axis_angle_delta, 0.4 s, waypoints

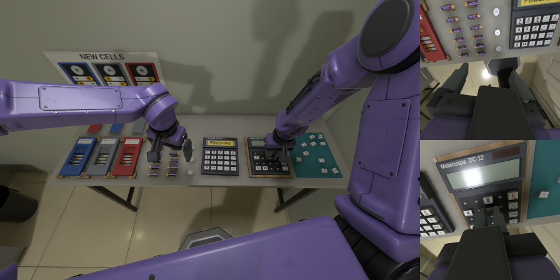R 392 -327 51, 0 0 -100, -21 -98 0, 19. L 408 44 182, 0 0 -100, -50 -87 0, 94. Base. Camera 120 -15 649, 55 -12 -83, -21 -98 0

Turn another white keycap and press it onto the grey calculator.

right position: 0.0 0.0 -1.3; rotation: -0.02 0.00 -1.00 0.5; gripper: 0.0
